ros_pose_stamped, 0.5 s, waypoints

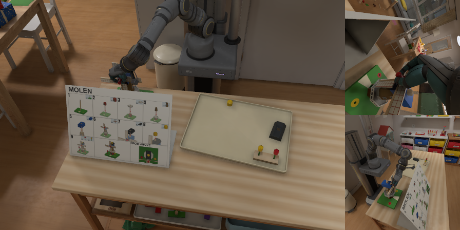R 477 -288 206, -29 -5 -95, 1 -100 5, 3, tips 14 29 104, 13 52 105, 6 38 53. Base. Camera 1363 127 1055, -65 -15 -75, -17 98 -5
pose: {position: {x: 0.4769, y: -0.2881, z: 0.2063}, orientation: {x: 0.989, y: 0.000, z: -0.148, w: 0.024}}
gripper: {position: 0.0029}
thumb: {thumb_x: 0.0140, thumb_y: 0.0295, thumb_z: 0.1039}
index: {index_x: 0.0135, index_y: 0.0520, index_z: 0.1052}
middle: {middle_x: 0.0057, middle_y: 0.0379, middle_z: 0.0527}
base: {forward: 0.0000, left: 0.0000, turn_left: 0.000}

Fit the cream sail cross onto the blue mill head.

pose: {position: {x: 0.4770, y: -0.2878, z: 0.1832}, orientation: {x: 0.989, y: 0.000, z: -0.148, w: 0.024}}
gripper: {position: 0.0000}
thumb: {thumb_x: 0.0147, thumb_y: 0.0332, thumb_z: 0.1032}
index: {index_x: 0.0139, index_y: 0.0478, index_z: 0.1041}
middle: {middle_x: 0.0057, middle_y: 0.0380, middle_z: 0.0526}
base: {forward: -0.0001, left: 0.0000, turn_left: 0.000}
